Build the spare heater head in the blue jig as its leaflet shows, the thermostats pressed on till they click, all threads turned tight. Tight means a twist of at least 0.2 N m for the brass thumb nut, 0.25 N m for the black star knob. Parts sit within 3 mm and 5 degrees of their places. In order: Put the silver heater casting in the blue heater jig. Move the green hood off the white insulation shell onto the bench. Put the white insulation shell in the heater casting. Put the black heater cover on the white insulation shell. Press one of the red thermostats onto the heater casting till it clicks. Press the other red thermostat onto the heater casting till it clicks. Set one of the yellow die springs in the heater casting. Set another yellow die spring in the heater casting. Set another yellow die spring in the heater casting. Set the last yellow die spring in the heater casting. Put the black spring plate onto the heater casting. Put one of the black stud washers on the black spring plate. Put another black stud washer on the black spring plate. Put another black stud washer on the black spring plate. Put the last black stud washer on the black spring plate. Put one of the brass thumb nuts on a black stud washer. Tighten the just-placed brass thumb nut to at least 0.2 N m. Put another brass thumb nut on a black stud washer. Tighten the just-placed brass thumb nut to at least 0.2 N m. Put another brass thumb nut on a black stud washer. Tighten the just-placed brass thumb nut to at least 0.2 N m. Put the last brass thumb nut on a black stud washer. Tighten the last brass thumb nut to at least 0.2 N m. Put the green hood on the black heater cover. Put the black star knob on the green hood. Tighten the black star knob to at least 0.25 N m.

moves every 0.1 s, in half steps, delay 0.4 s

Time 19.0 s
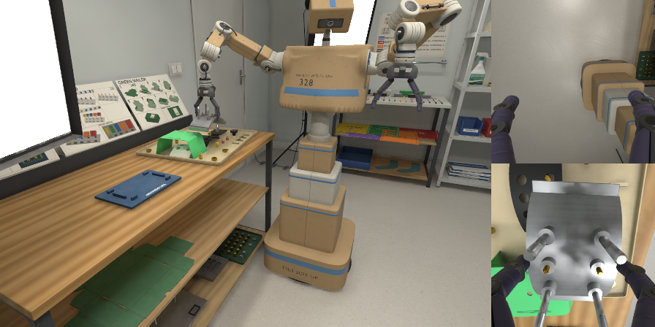C523 R451578595499600501591501458099t500442647i500558647e470482641 L632550500500600500409500542126t500575646i500426647e675472535

hold
hold
hold
hold
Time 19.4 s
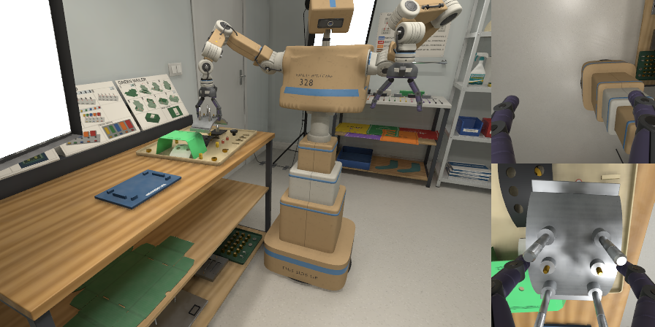C523 R453578593500600500590500457099t500441647i500558647e470482640 L632550501500600500409500542126t500575646i500426647e675472535

R500492503 B501500500
B504500500
B508500500
R503494500 B512500500
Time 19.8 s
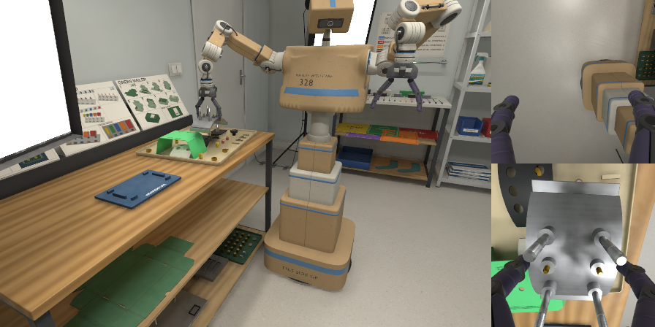C523 R452578593500600500590500457099t500441647i500558647e470482640 L632550501500600500409500542126t500575646i500426647e675472535

B516500500
B520500499
B524499499
B528499499
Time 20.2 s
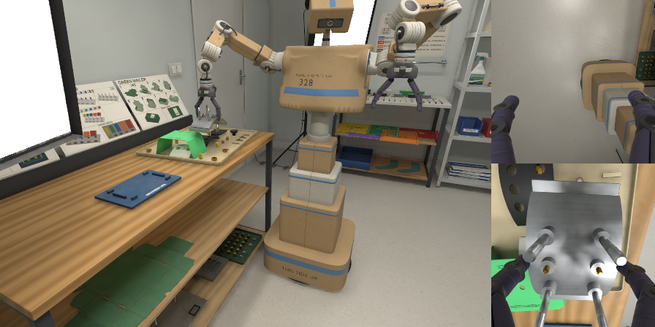C523 R451578591500600500590500457099t500441647i500558647e468482637 L631550499500600500409500542126t500575646i500426647e674472532

B531500500
B534500500
B538499499
B540499499
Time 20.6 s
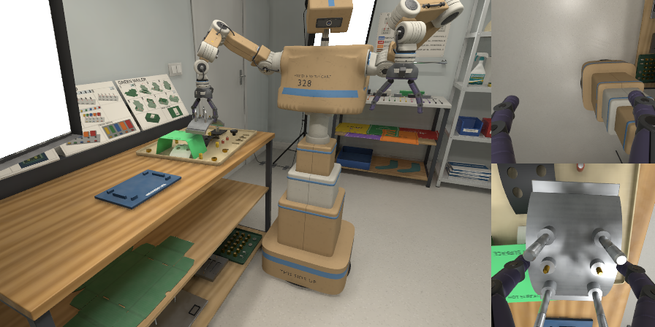C523 R447578583500600500590500457099t500441647i500558647e464482629 L627550491500600500410500543126t500575646i500426647e669472523

B542500499
B545500499
B546499499
B548499500
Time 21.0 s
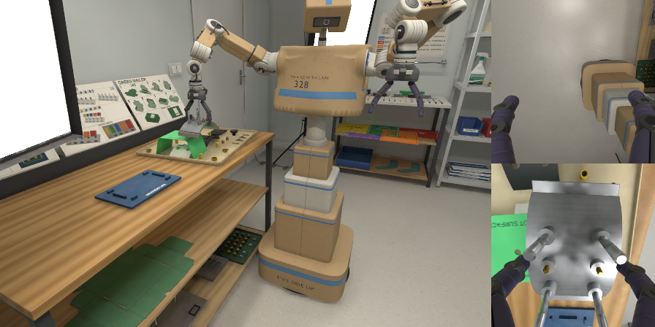C523 R440578568500600500590500457099t500441647i500558647e457482615 L619550475500600500410500543126t500575646i500426647e662472509

B549500499
B550500499
B550499499
B550499499
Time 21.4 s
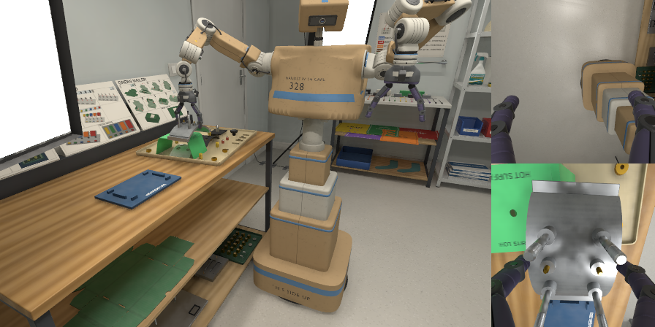C523 R431578552500600500590500457099t500441647i500558647e449482599 L611550458500600500410500543126t500575646i500426647e654472492

B549499499
L503498502 B549500499
B547500499
B546499499
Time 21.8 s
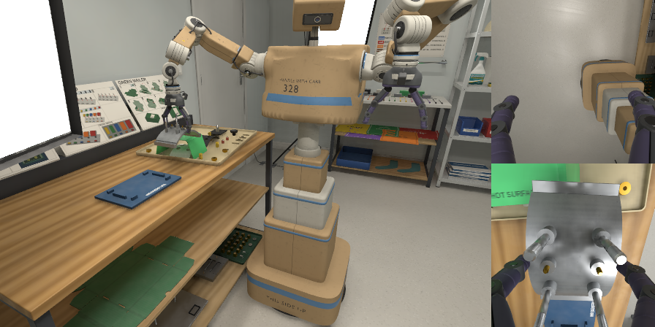C523 R423578536500600500590500456099t500441647i500558647e440482581 L602550442500600500410500543126t500575646i500426647e644472473

B544499500
B542500500
B539500499
B536499499
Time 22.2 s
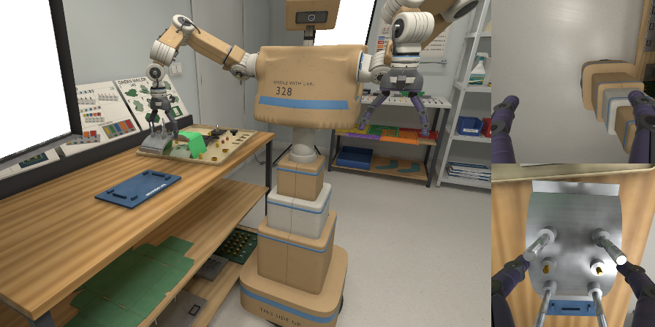C523 R413578516500600500590500456099t500441647i500558647e431482563 L592550422500600500410500543126t500575646i500426647e636472455

B533499499
B531500499
B527500500
B523500500
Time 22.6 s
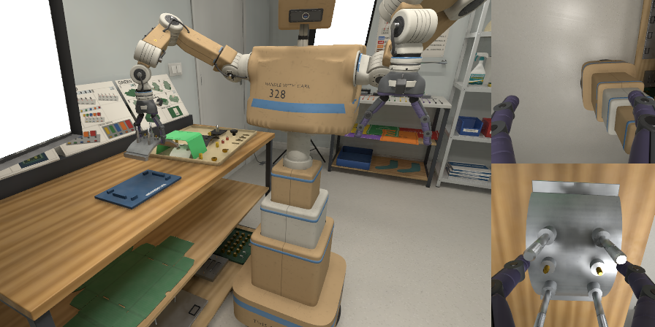C523 R406578502500600500590500456099t500441647i500558647e424482549 L584550407500600500410500544126t500575646i500426647e628472441

B519500500
B515500500
B511499500
B507499499
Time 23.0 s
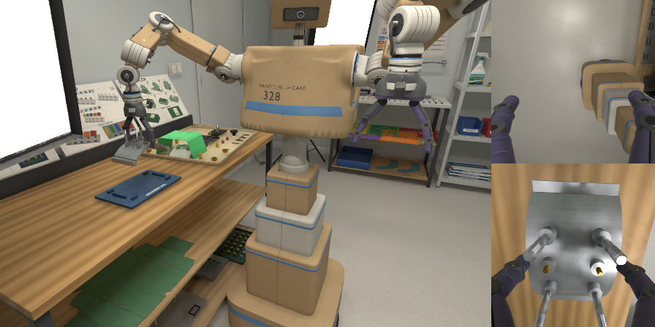C523 R401578491500600500590500456099t500441647i500558647e419482539 L579550396500600501410500544126t500575646i500426647e623472430

hold
hold
hold
hold
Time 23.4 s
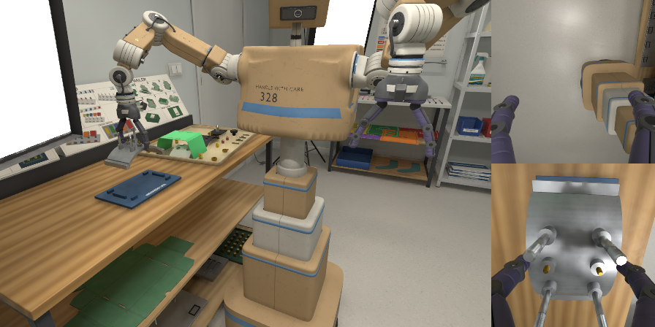C523 R398578487500600500590500456099t500441647i500558647e416482534 L577550392500600500410500544126t500575646i500426647e620472426

R503494500
hold
hold
R503494502
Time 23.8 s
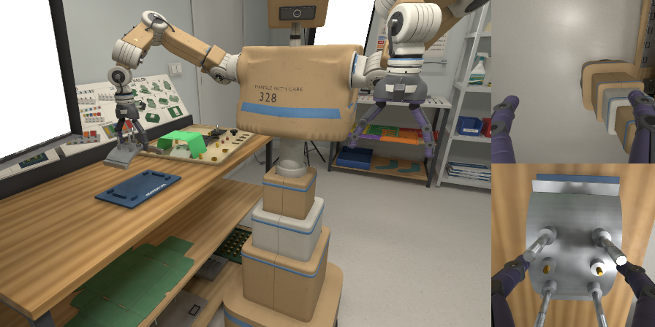C523 R398578487500600500590500456099t500441647i500558647e416482534 L577550392500600500410500544126t500575646i500426647e620472425

R504508501
R506524499
R505548496
R506566495
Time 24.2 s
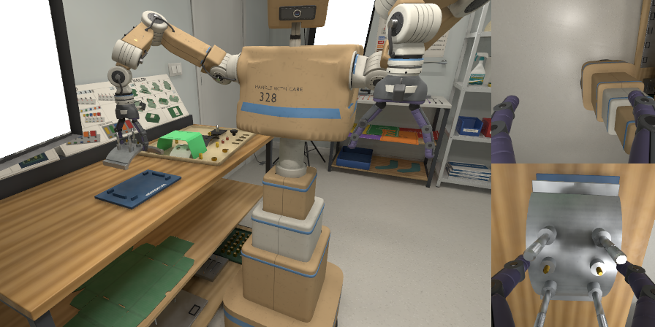C523 R398578487500600500590500456099t500441647i500558647e416482534 L576550392500600500410500544126t500575646i500426647e620472425

R508568496
R508562496499498502500
R507542498
R506528499
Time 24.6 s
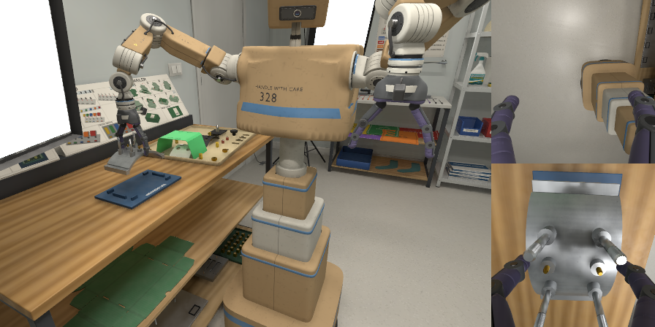C523 R399589487500600501590500456099t500441647i500558647e414487531 L576550392500600500410500544126t500575646i500426647e620472425

R504508501
hold
hold
hold
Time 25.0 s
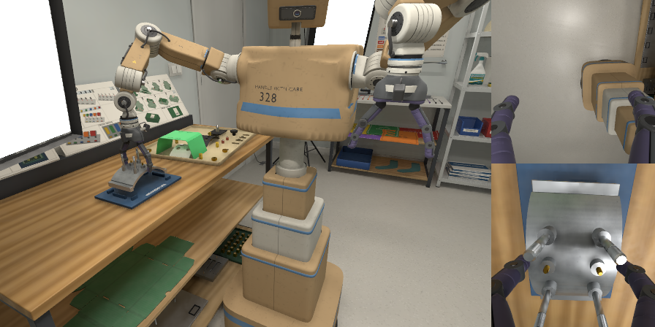C523 R399600486500600500590500456099t500441647i500558647e412493527 L576550392500600500410500544126t500575646i500426647e620472425

R502494501498500499500
R500494500494500501500
R500494503493500502500
R504496505492500504500
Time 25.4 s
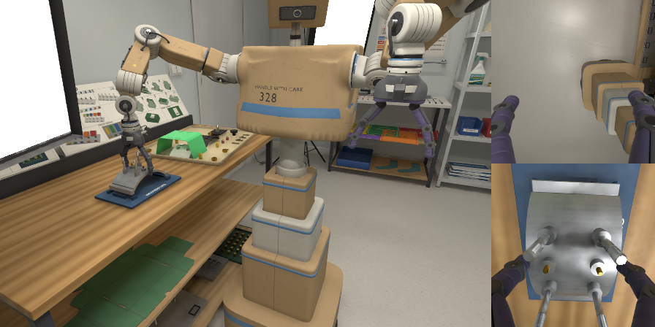C523 R400601486500600500590500456099t500441647i500558647e412494527 L576550392500600500410500544126t500575646i500426647e620472425

R505498506493500502500
R505500504495500504500
R505500504
R505498506
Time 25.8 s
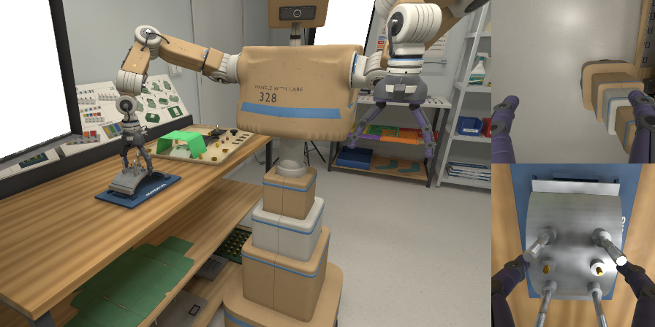C523 R399601486498600496590500457099t500441647i500558647e411494530 L576550392500600500410500544126t500575646i500426647e620472425

R505496506
R503498502502500497500
R501500498505500496500
R501500498507500498500
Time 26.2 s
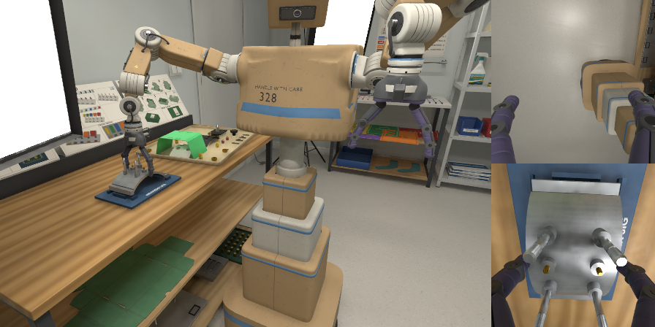C523 R400603487497600494590500457099t500441647i500558647e411495532 L576550392500600500410500544126t500575646i500426647e620472425

R501500498507500498500
R501500498507500498500
R501500498504500498500
hold
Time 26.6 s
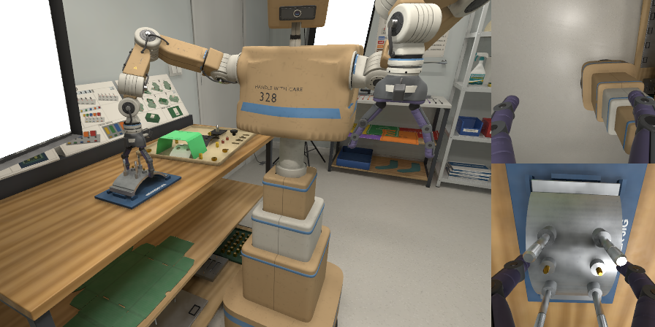C523 R400604486499600497590500457099t500441647i500558647e411496529 L576550392500600500410500544126t500575646i500426647e620472425

hold
R502498501t500531499i500452494
Rt500511501i500483501
Rt500499500i500501500
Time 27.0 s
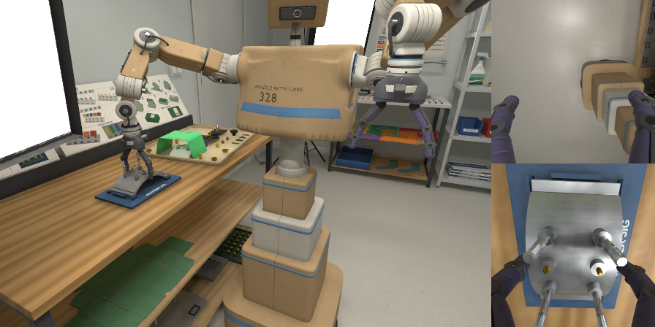C523 R399605486500600500590500457100t500441647i500558647e411496526 L577550392500600500410500544126t500575646i500426647e620472425

Rt500497500i500503500
Rt500495500i500505501
R503498502t500488499i500512500
Rt500491499i500510499
Rt500496500i500504499
hold
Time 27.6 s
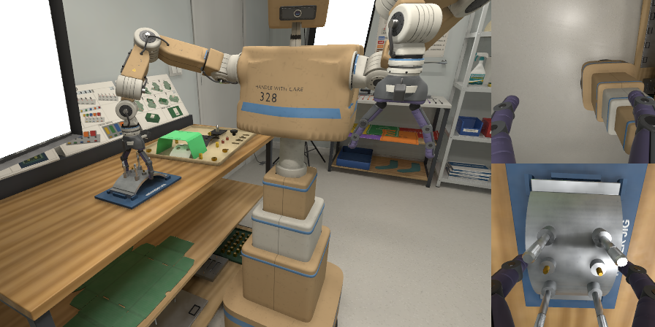C523 R399605486500600500590500457106t500438646i500561647e411496526 L577550392500600500410500544126t500575646i500426647e620472425

hold
R502494501t500501500
R502480501
R502462501
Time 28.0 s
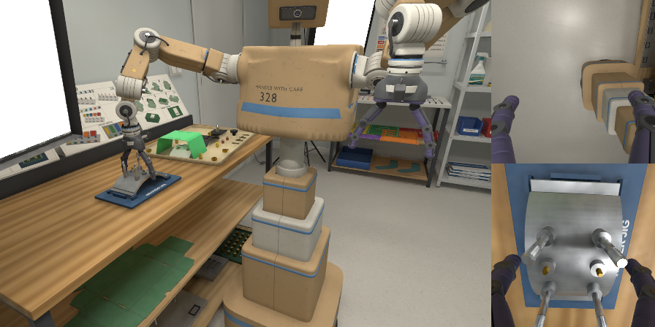C523 R399605486500600500590500457123t500430646i500569647e411496526 L577550392500600500410500544126t500575646i500426647e620472425

R502438501
R503426502
R503432502
R502450501
R500474500
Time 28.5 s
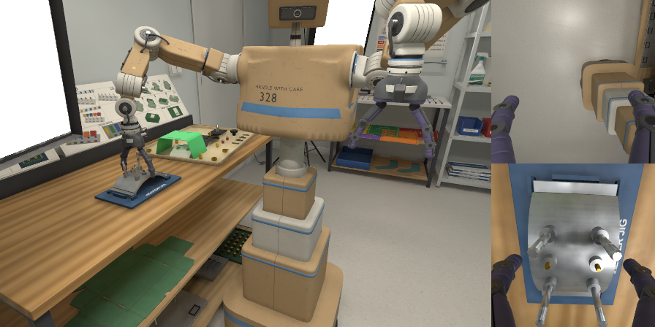C523 R399600486500600500590499457122t500430646i500569647e412493528 L576550392500600500410500544126t500575646i500426647e620472425

R502488501
hold
hold
hold
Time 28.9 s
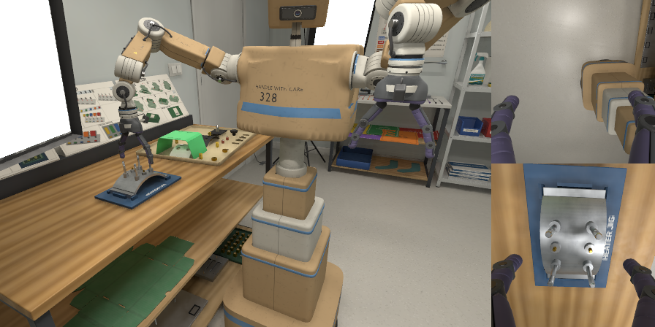C523 R399588486500600499590500457122t500430646i500569647e414487531 L577550392500600500410500544126t500575646i500426647e620472425

hold
Rt500498499i500502499
Rt500490496i500511496
Rt500478489i500522490
Rt500473483i500528484
Rt500478484i500524485
